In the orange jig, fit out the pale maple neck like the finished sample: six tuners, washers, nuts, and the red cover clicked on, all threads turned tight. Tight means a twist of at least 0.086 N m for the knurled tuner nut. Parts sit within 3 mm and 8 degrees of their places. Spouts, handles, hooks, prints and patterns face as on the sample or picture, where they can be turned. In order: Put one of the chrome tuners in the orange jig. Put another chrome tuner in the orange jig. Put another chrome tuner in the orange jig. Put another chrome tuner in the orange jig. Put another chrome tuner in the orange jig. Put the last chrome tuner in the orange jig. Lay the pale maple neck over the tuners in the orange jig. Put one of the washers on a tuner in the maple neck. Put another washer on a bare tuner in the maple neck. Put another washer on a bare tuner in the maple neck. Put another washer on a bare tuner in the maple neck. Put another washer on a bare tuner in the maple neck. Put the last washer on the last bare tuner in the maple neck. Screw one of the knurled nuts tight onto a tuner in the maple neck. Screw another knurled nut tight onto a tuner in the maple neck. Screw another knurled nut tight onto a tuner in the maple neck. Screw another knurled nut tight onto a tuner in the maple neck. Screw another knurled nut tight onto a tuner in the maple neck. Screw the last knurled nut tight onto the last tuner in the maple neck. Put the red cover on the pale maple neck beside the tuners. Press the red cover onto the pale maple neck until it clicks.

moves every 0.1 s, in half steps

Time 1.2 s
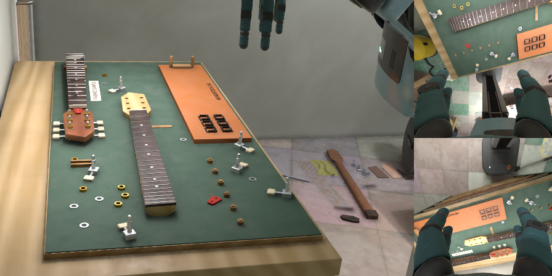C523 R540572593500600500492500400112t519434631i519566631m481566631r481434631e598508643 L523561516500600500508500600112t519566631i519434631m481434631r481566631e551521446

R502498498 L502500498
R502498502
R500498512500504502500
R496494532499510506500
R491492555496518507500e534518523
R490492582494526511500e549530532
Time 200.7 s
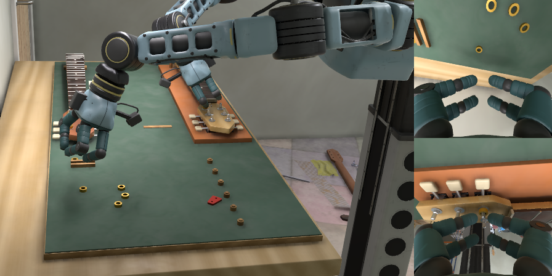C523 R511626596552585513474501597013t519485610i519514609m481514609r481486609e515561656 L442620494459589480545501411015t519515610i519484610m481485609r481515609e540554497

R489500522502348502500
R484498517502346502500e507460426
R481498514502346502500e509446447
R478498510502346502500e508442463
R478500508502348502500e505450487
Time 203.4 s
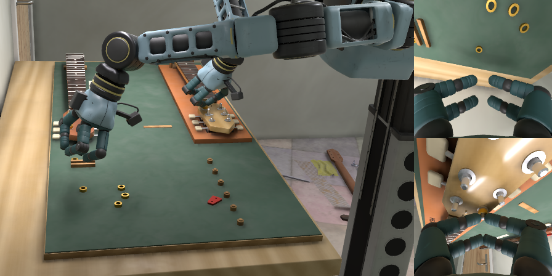C523 R502627599468585542421500438004t519490609i519510609m481506607r481494607e516547645 L442620494459589480545501411015t519515610i519484610m481485609r481515609e540554497

R525500509500652500500
R525500505500652500500
R525500499502654500500
R524500495502652500500
R520500490502652500500
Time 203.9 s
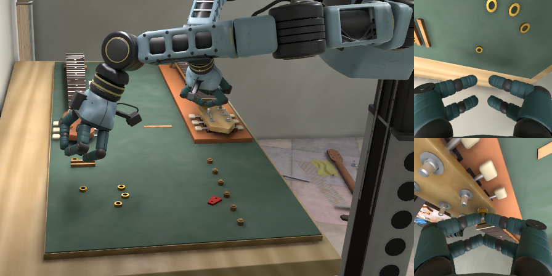C523 R508627600523585548409500542003t519490610i519510609m481506607r481494607e516557643 L442620494459589480545501411015t519515610i519484610m481485609r481515609e540554497

R517502485500652502500
R514502482500652502500e495516576
R508502481500652500500
R504500480498654500500
R498500479498654500500
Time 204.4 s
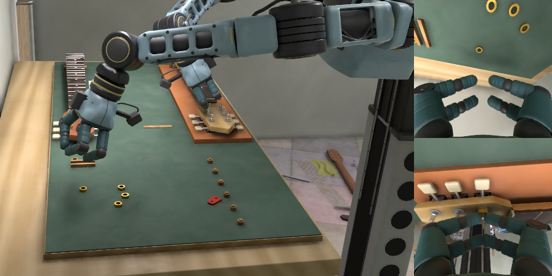C523 R511627595552585503496499600003t519490609i519510609m481506607r481494607e515560660 L442620494459589480545501411015t519515610i519484610m481485609r481515609e540554497

R493500482498654500500
R489500483498652500500e528482614
R484500487498652500500
R482500490498650500500
R481500494496642499500
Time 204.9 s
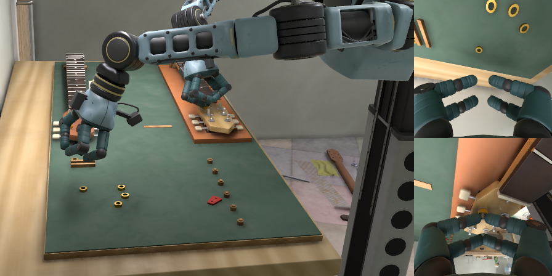C523 R508627590525586456588500548003t519490609i519510609m481506607r481494607e521556682 L443620494459589480545501411015t519515610i519484610m481485609r481515609e540555497

R482500498496630501500
R485500503496622501500e509470514
R487502505498620500500e504522511
R486500507496622501500e498560508
R486500509495616503500e490552488
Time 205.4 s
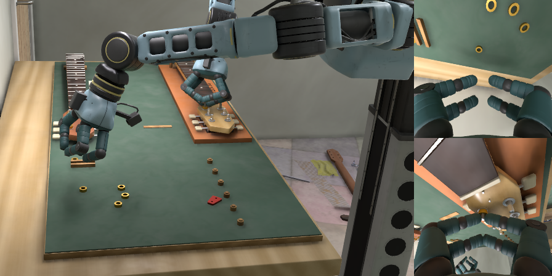C523 R503627590480586454592500460003t519490609i519510609m481506607r481494607e523552686 L442620494459589480545501411015t519515610i519484610m481485609r481515609e540554497

R488498508495600505500t500505497i500494496m500496498r500504498e486540471 Le498504502
R493498507497568505500t500502499i500498499m500499499r500501499e487524473
Rt500499500i500501500m500501500r500499500e491512484 Le493496503
Rt500496500i500503500m500503500r500497500
Rt500494500i500505500m500505500r500495500
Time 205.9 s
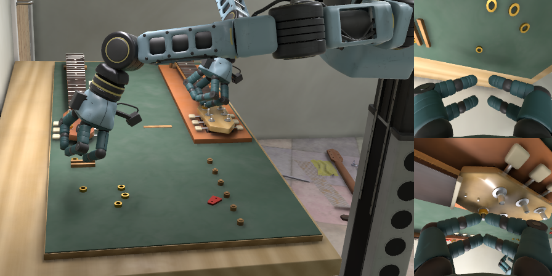C523 R501627591459585467563500423006t519489609i519511609m481507607r481493607e521557682 L442620494459589480545501411015t519515610i519484610m481485609r481515609e540554497

Rt500496500
Ri500502500m500504501r500496501
Rm500503501r500497501
Rm500503501r500497501
hold
hold
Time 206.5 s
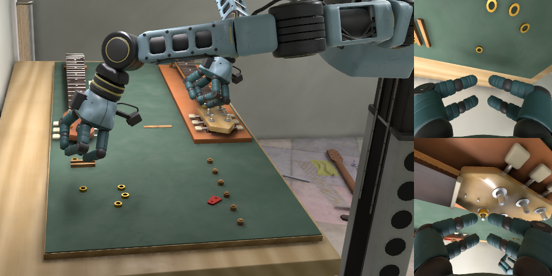C523 R501627591459585467563501423013t519485609i519515609m481514608r481486608e521557682 L442620494459589480545501411015t519515610i519484610m481485609r481515609e540554497

R506498499500470500500
R509498496500440498500
R515498495500404498500
R517496495500384498500
R517494495498376500500
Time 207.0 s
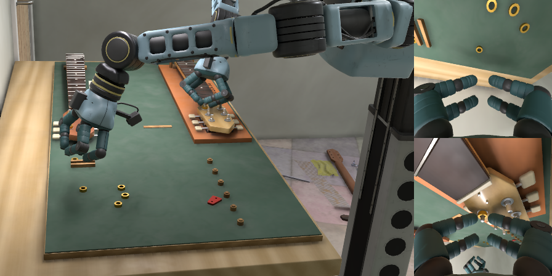C523 R504627590483586452594500467013t519485609i519515609m481514608r481486608e523554687 L442620495459589480545501411015t519515610i519484610m481485609r481515609e540554497

R517492495496374499500
R517494497496370499500
R522496502498362500500
R523496507496352499500
R524496511496348497500
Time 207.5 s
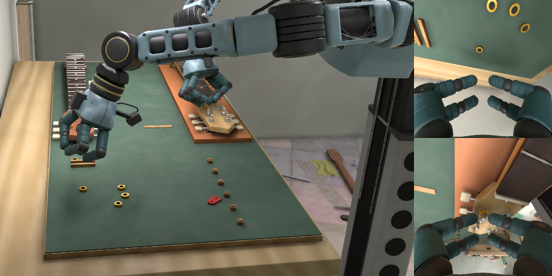C523 R508627591531586459581500559013t519485609i519515609m481514609r481486608e521558683 L442620495459589480545501411015t519515610i519484610m481485609r481515609e540554497

R521496517496346497500
R516498520498346498500
R512498523500346500500
R505498524500346500500
R500498522502348500500e494486380
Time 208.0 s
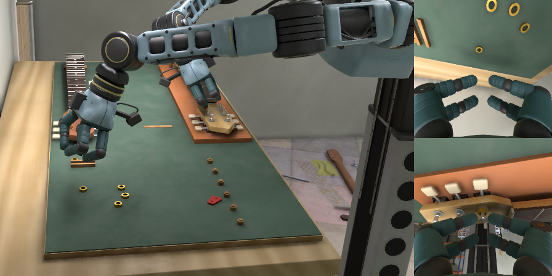C523 R511626596553585508483501599013t519485609i519515609m481514609r481486608e516562660 L442620494459589480545501411015t519515610i519484610m481485609r481515609e540554497

R493500523502348500500
R488498520502346502500
R484498517502346502500e506462430
R481498514502346502500e508448449
R477498512502346502500e507444467
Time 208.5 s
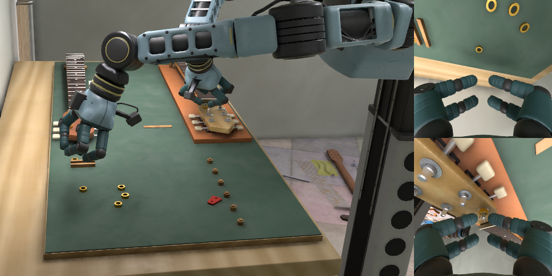C523 R507626600516585551404500529013t519485609i519515609m481514609r481486608e516556643 L442620494459589480545501411015t519515610i519484610m481485609r481515609e540554497

R478498506502348502500
R478500500500348500500
R481502494500348500500
R484502491500348500500e498468542
R488502487500356500500
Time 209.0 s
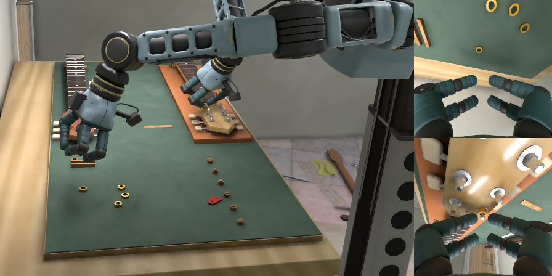C523 R501627599461585537431500428013t519485609i519515609m481514609r481486608e517546645 L442620494459589480545501411015t519515610i519484610m481485609r481515609e540554497

R493500486500374500500
R497500487500404500500t500505500i500495500m500496501r500504501
R500500492500442500500
Rt500505500i500495500m500495500r500505500
Rt500505500i500495500m500495500r500505500
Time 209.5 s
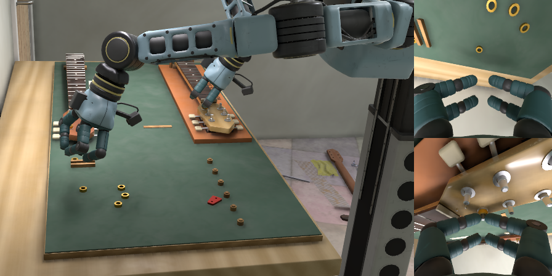C523 R500627596448585512478500402004t519490610i519510609m481510609r481490609e517541654 L442620494459589480545501411015t519515610i519484610m481485609r481515609e540554497

Rt500500499i500500499m500495500r500505500
Rt500499499i500500499m500495500r500505500
Rt500503498i500496497m500499498r500501498
Rt500505497i500493496m500496496r500504496
R502500502500500500500t500507496i500491495m500494494r500506494
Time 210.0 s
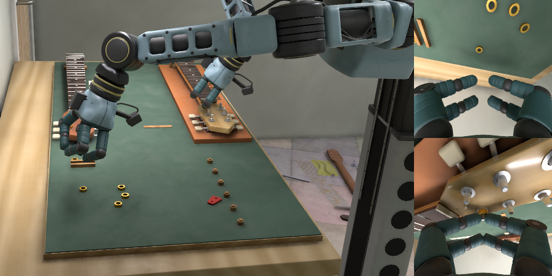C523 R500627596448585512478500402004t519490609i519510609m481506608r481494608e517541654 L442620494459589480545501411015t519515610i519484610m481485609r481515609e540554497

R502500502i500491494
Rt500505497i500493496m500497497r500503497
Ri500493495
Ri500493496m500497498r500503498
Ri500493495
Rt500506496i500492494m500496497r500504497
Rt500504497i500494496m500498498r500502498
R502500502500502500500t500503498i500495497m500499499r500501499
R503500505500524500500
R504500509500554500500
R507500514500592500500
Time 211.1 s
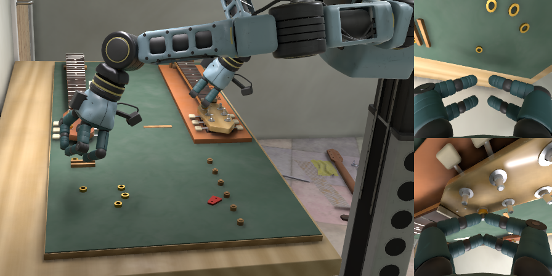C523 R500627596450585517467500406004t519490609i519510609m481506607r481493607e517542652 L442620494459589480545501411015t519515610i519484610m481485609r481515609e540554497

R513500517500622502500t500504498m500498499r500502499
R517500516500642502500t500505497i500494496m500497498r500503498
R520500514502650502500i500493496m500496498r500504498
R522500511500652500500t500506496i500492495m500496497r500504497
R525500505500652500500i500491494m500495497r500505497
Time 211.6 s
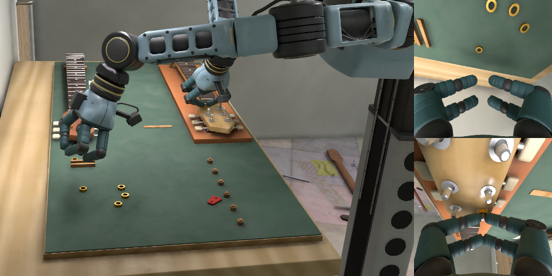C523 R504627600486585551404500474003t519490609i519510609m481506607r481494607e516551643 L442620494459589480545501411015t519515610i519484610m481485609r481515609e540554497

R524502501500652500500m500495496r500505496
R523502497502652500500
R522502490502652500500
R519502487500652500500
R513502484500652500500
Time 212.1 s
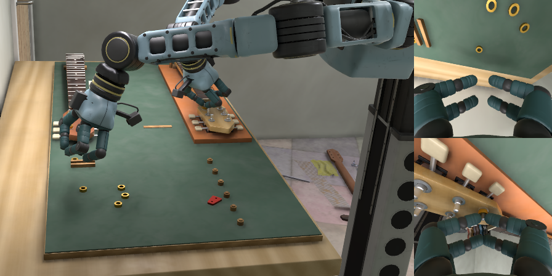C523 R510627598539585536433500574003t519490609i519510609m481506607r481494607e516559647 L442620494459589480545501411015t519515610i519484610m481485609r481515609e540554497

R510502482500654500500e496512589
R504502480500654500500
R500502480500654500500
R494500480498654500500
R489500483498654500500
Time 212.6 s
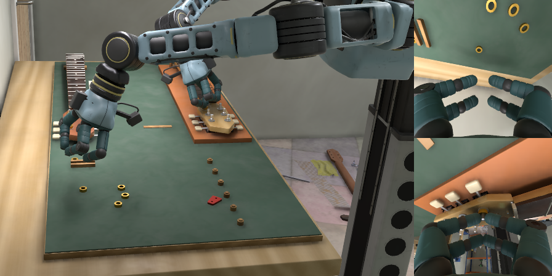C523 R511627592549586482535499594003t519490609i519510609m481506607r481494607e517560669 L443620494459589480545501411015t519515610i519484610m481485609r481515609e540554497

R486500487498654500500
R482500490498652500500e532460586 Le499502504
R481500494496644499500
R482500498496634501500
R485502501496626501500e511466518
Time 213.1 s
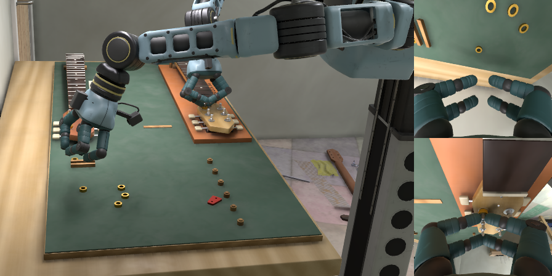C523 R506627589507586450599500513003t519490609i519510609m481506607r481494607e522552685 L443620494459589480545501411015t519515610i519484610m481485609r481515609e540554497

R487502505498626500500e505516513
R486500507496626501500
R486500509495620503500
R488498510495604505500t500505497i500493495m500496497r500504497
R493498507495568505500t500502499i500498498m500499499r500501499
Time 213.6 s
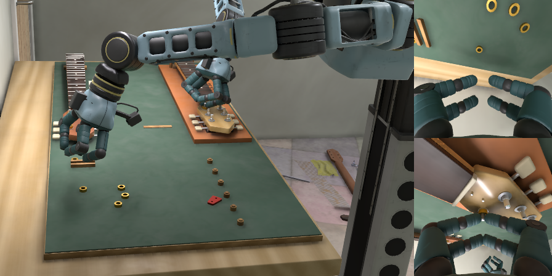C523 R501627591466586462575500433003t519490609i519510609m481506607r481494607e522557685 L442620494459589480545501411015t519515610i519484610m481485609r481515609e540554497

R497498504497536504500t500499500i500501500m500501500r500499500
Rt500496500i500503500m500503500r500497500
Rt500494500i500505500m500505500r500495500
Rt500496500m500504500r500496500
Ri500502500m500505501r500495501
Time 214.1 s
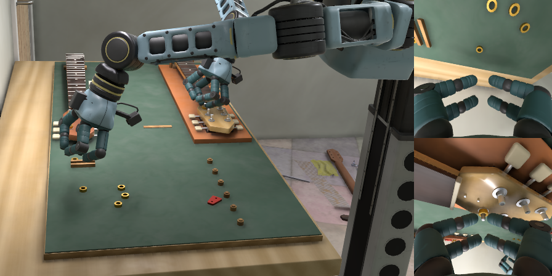C523 R501627591459585467563500422012t519485609i519514609m481510607r481490607e521559683 L442620495459589480545501411015t519515610i519484610m481485609r481515609e540554497

hold
Rm500503501r500497501
hold
Rr500499501
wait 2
R506500499500470500500e505484513
